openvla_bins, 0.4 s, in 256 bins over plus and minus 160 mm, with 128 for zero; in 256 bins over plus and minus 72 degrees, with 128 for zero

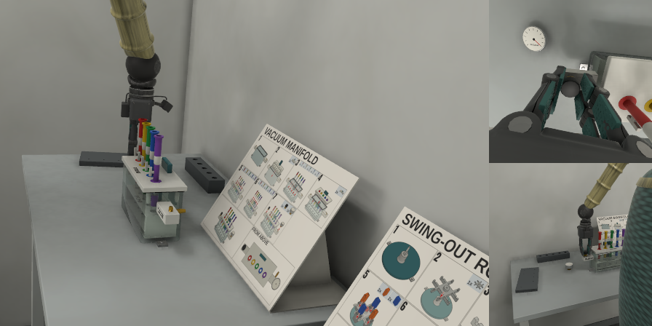R -283 -30 1574, -11 95 28, 19 30 -94, 27. Camera 576, 10 -95 -28

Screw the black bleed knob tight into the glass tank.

128 128 129 119 208 151 41
